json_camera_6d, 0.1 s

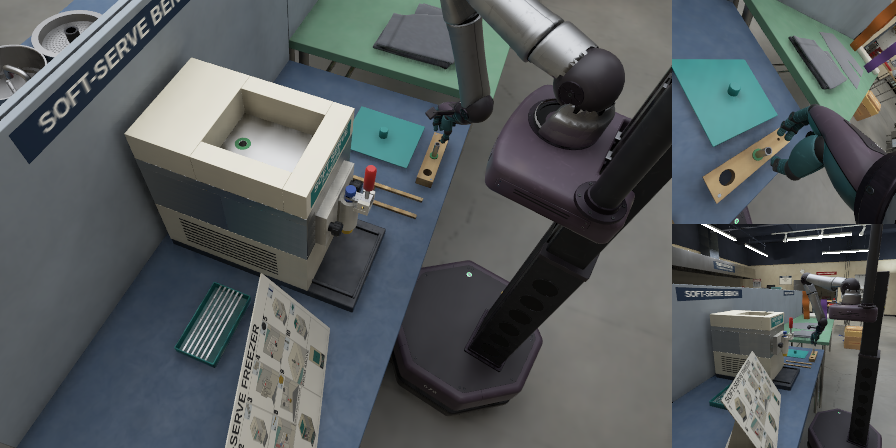R 306 -265 1458, -4 55 83, -14 -83 54, 34, tips 15 22 124, 24 71 126, 6 71 125, -10 40 66, -21 39 59. Base. Camera 1188, 4 -55 -83
{"arm": {"position": [0.306, -0.265, 1.458], "rotation": [-0.989, 0.094, -0.111, -0.139, -0.828, 0.542], "gripper": 0.034, "thumb": [0.015, 0.022, 0.124], "index": [0.024, 0.071, 0.126], "middle": [0.006, 0.071, 0.125], "ring": [-0.010, 0.040, 0.066], "little": [-0.021, 0.039, 0.059]}, "base": [0.000, 0.000, 0.000]}

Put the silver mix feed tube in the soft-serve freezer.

{"arm": {"position": [0.306, -0.263, 1.463], "rotation": [-0.990, 0.094, -0.110, -0.139, -0.828, 0.543], "gripper": 0.034, "thumb": [0.015, 0.023, 0.124], "index": [0.024, 0.071, 0.126], "middle": [0.006, 0.071, 0.125], "ring": [-0.010, 0.040, 0.067], "little": [-0.021, 0.039, 0.059]}, "base": [0.000, 0.000, 0.000]}
